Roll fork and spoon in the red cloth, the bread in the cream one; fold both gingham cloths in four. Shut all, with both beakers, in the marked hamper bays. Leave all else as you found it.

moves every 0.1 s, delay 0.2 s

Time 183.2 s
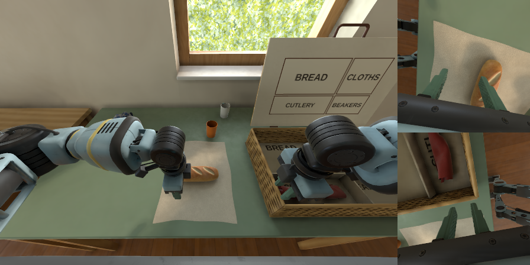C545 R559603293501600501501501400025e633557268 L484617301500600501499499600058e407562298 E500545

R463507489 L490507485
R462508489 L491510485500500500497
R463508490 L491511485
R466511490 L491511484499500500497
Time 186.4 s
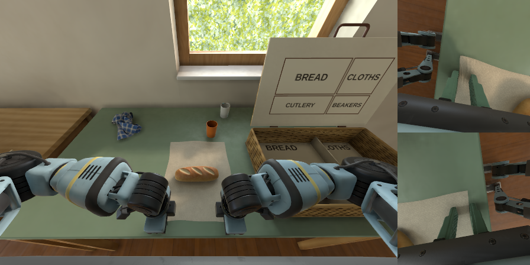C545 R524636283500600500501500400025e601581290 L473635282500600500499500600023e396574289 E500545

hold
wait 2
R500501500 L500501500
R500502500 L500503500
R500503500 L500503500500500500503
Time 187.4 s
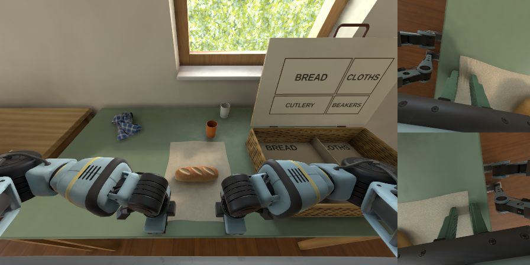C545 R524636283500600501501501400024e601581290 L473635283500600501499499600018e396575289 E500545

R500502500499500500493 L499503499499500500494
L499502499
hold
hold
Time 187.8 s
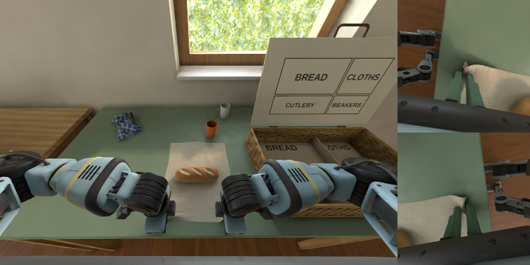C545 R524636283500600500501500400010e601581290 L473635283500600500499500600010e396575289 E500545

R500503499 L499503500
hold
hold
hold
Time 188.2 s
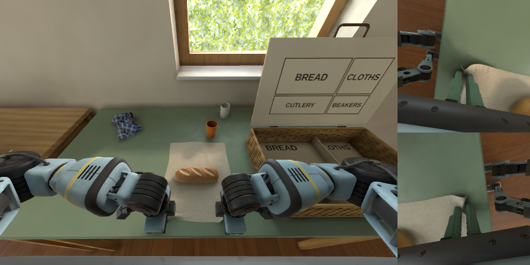C545 R524636283500600500501500400010e601581290 L473635283500600500499500600010e396575289 E500545

R500502500500500500495 L499503499500500501495
R500502500500500500495 L499502499500500501495
R501503499
L499503500
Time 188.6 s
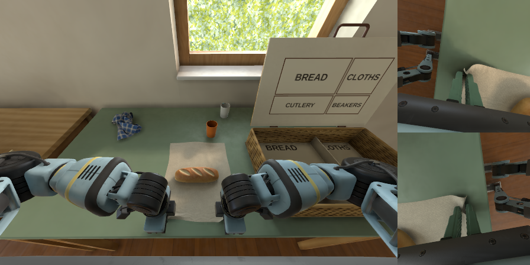C545 R523636283500600501501501400005e601581290 L473635283500600500499500600002e396575289 E500545

hold
hold
hold
hold
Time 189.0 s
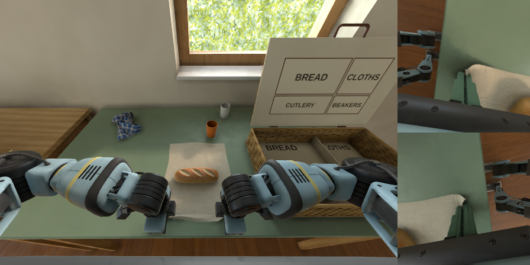C545 R523636283499600501501501400002e601581290 L473635283500600500499500600002e396575289 E500545

hold
L499502500
hold
L499503500
hold
hold
hold
hold
hold
hold
hold
hold
L499502500
hold
L499503500
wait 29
R501498501498500499500 L500498501499499500500
R500493503497500499500 L500493503498499500500
R500486506497500500500 L499486505497499501500
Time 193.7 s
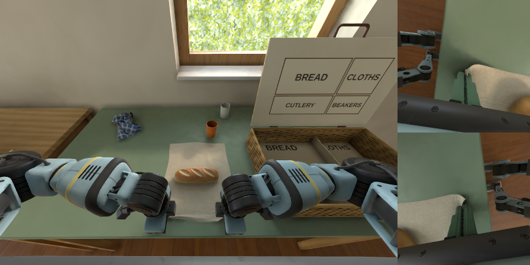C545 R523636283499600501501501400002e601581290 L473635283500600500499500600002e396575289 E500545

R500483507496500500500 L499482507497500501500
R500482509496500499500 L500481509496500500500
R500483510496500499500 L500483510495500500500
R499484512495500500500 L500485512495500500500
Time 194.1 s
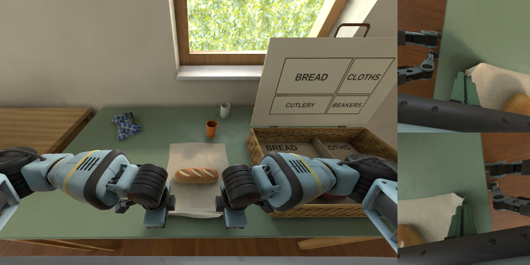C545 R523631285500600496501496400002e601578291 L473630284500600497499503600002e396572290 E500545

R500485513495500500500 L500485514496500500500
R500485514496500500500 L500485514496500500500
R500485515496500500500 L500486514496500500500
R500488515495500500500 L500488515495500500500
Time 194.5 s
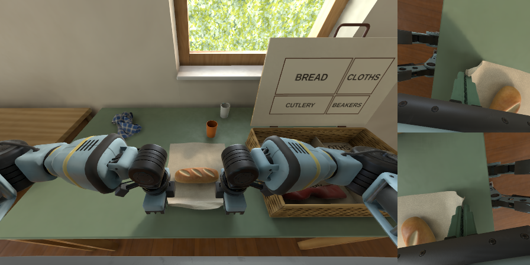C545 R523624290500599489501489401002e601574293 L473623290500599490499510599002e396567291 E500545

R500490517495500500500 L499490517495500500500
R500492518494500499500 L499492518495500500500
R500494518494500499500 L499494519494500500500
R500495519495500500500 L500495519494500500500
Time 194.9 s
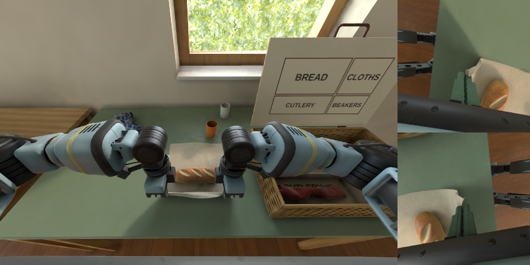C545 R523618297500598482501482402002e600571294 L473617296500598483499517598002e397564292 E500545

R500494520495500500500 L500495519495499500500
R500496519494500500500 L499496519495499500500
R500499519494500500500 L499498519494500500500e509496505
R500501519494500500500 L499501519493500500500
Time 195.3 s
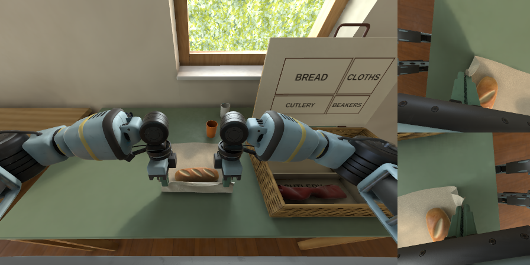C545 R523616305501597474501474404002e597569296 L473615304500597474498526597002e399563294 E500545

R500502519493500500500 L499503519493500500500
R500504519493500500500e488493507 L499504519493500500500
R500504519493500500500e488488508 L499503519494500500500
R500505518494501500500e486493506 L499506517494500500500
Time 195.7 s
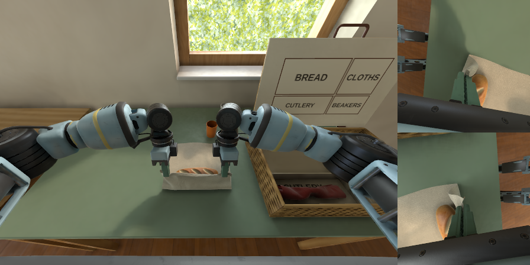C545 R523616313501593464501464407002e592569298 L473615313501594465498535593002e404563296 E500545

R500508516494500500500e484501504 L500509516494500500500
R500511516494500499500e482504504 L499512516494500501500
R500513516494500499500 L499513515494500501500
R500514514494500500500 L499513513494500500500
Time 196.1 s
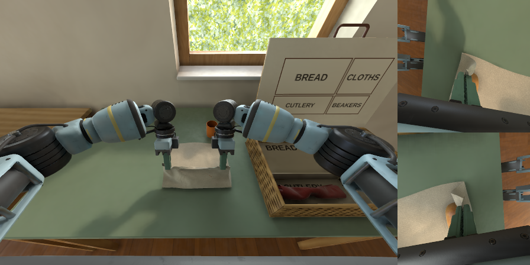C545 R523618320500590456501456410002e586566301 L473616319501590457498544590002e410565299 E500545

R501516510495500500500 L499515510495500500500
R501515507496500500500 L499514507496500500500
R500511505497500500500 L500511505497500500500
R500506503 L500506503
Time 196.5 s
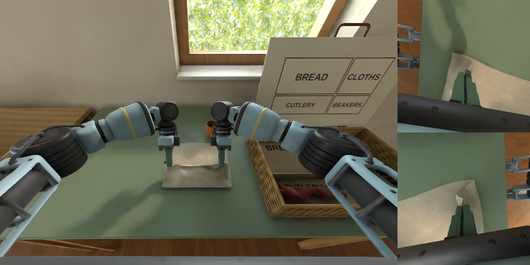C545 R523624326501585447501447415002e578569302 L472623326501585447498553585002e418568300 E500545

hold
hold
hold
hold
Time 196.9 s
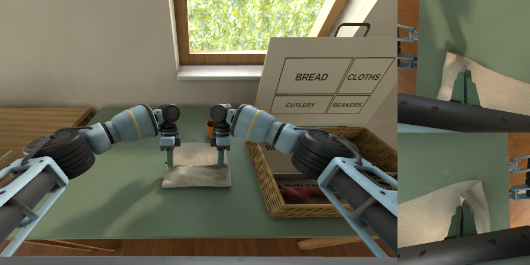C545 R523627328501583445501445417002e575570302 L473626327501583445498555583002e421569301 E500545

R500501500 L499502501
R500502501 L500503501
R500504501501500500500 L500505501501500500500
R500505501 L500506502502501500500
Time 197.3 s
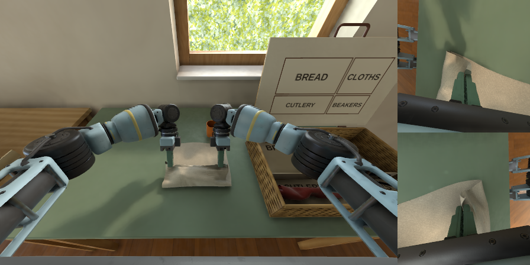C545 R523627328501583445501445417002e575570302 L472626327501584445498555584002e421569301 E500545

R500506501502500500500 L500507502
R500506502 L500506501501500501500
R500504502 L500505501501500500500
R499503501501500500500 L500504501501501500500
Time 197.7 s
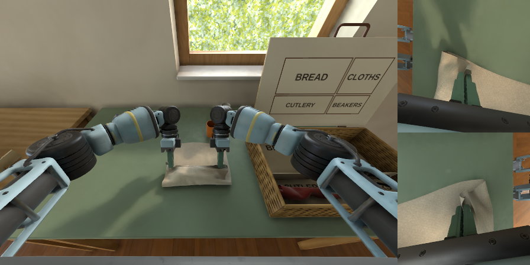C545 R523629329501585447501447415002e575571302 L473629328501585447499553585002e421570300 E500545

hold
hold
hold
hold
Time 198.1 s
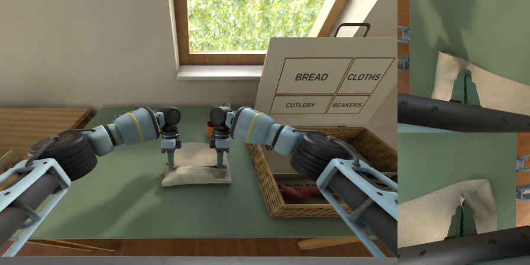C545 R522631329500585447501447415002e574572302 L473630328500585448499552585002e422571300 E500545

R500500500500499500514 L500500500500500500514
hold
hold
hold
hold
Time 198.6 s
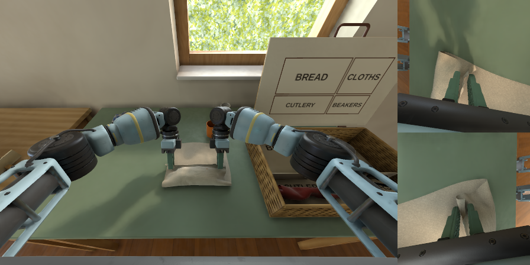C545 R523631329501585447502447415016e574572302 L473630328500585448499552585016e422571300 E500545

hold
hold
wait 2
R501501503502501500508 L500501503502500500508
R502502507505501500500 L501502507505499500500
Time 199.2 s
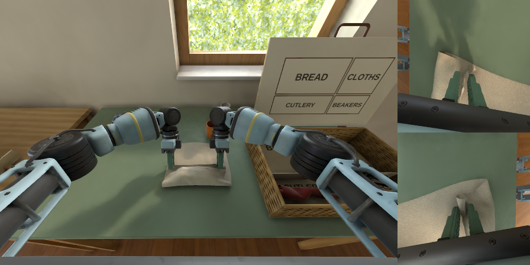C545 R523630329501585447502447415016e574572302 L473630328500585448499552585016e422571300 E500545

R503502510508500500500 L501502511508499500500
R503502513509500500500 L501501513509500500500
R502499514509501500500 L501499514510500500500e496492501
R501496514510500500500 L500497515510500500500e495490501
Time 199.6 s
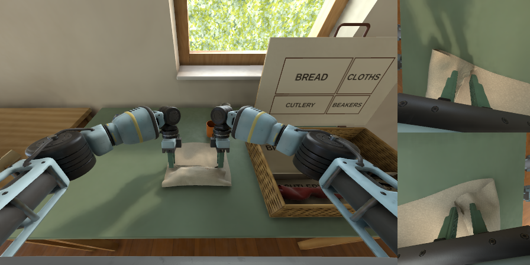C545 R523631332501588453501453412024e576571302 L473631331500589453498547588024e421570300 E500545

R500493514510500500500 L499495515510500500500
R500493515510500500500 L500495515510500500500
R500494518510500500500e503490502 L500494518510500500500
R500495519510500500500 L500494520510500500500
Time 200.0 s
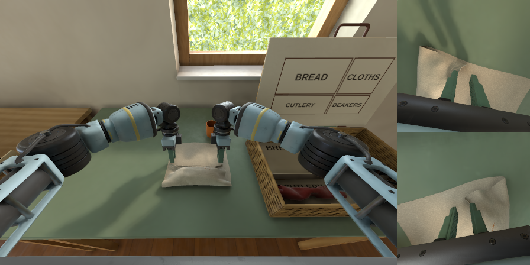C545 R524629339500595468501468405024e578569302 L473629338500595469498531595024e419567301 E500545

R500495521510500500500 L499495521510500500500
R500495520510500500500 L499495521510500500500
R500495520510500500500 L499495521510500500500
R500495520509500500500 L500495521510500500500
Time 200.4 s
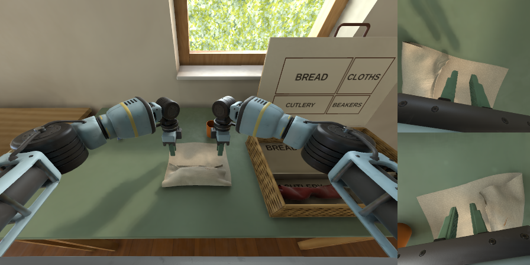C545 R524627347500598482501482402024e579565303 L473627347500599483498517599024e419564301 E500545

R500500520508500500500 L500500519507500500500
R500505518506500500500 L500505518505500500500
R500509517504500500500 L500508518504500500500
R500510516503500500500 L499508517503501501500
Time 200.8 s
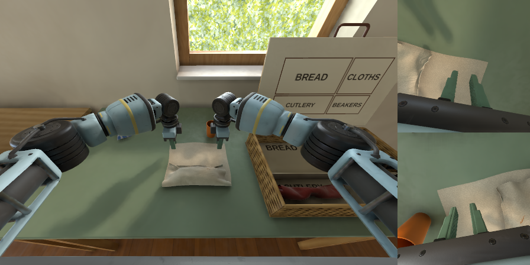C545 R524626355500600494501494400024e578563303 L473626354500600494498506600024e419563302 E500545

R500509513503500500500 L499507514503501501500
R500507509 L500506510502500500500
R500504505501500500500 L500503505
hold
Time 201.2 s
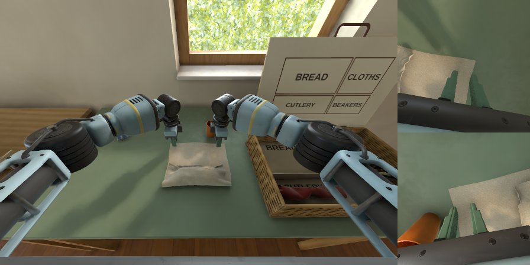C545 R524630361500600499501499400024e574565303 L473629361500600499499501600024e424564302 E500545

hold
hold
R500501500 L500502501
R500503500 L500504501
R500506501 L500506500
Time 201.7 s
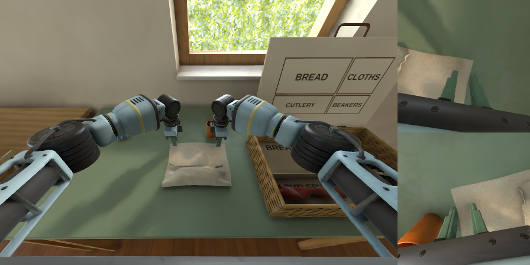C545 R524631362500600500501500400024e573565303 L473630363500600500499500600024e425565303 E500545

R500507501 L500507500501500500500
R500508500 L500508500
R500508500 L500508500
R500506500 L500507501
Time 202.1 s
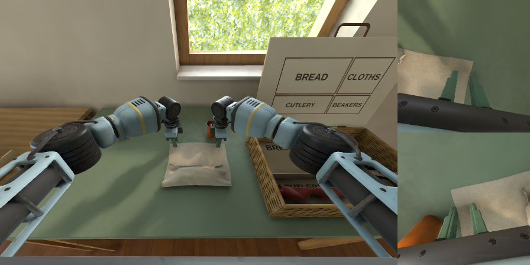C545 R524633363500600500501500400024e572566303 L473632363500600501499499600024e426566302 E500545

R500504500 L500505501e504498501
Le502498501
R500501500
hold
